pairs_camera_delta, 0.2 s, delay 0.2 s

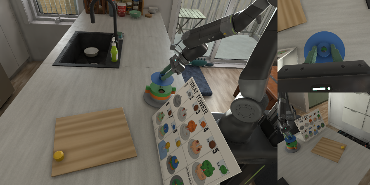R 132 -92 946, -67 56 49, 0 -65 76, 39. Base. Camera 697, 5 -76 -65

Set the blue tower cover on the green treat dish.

position x=-1 y=+22 z=+17 grip=-10
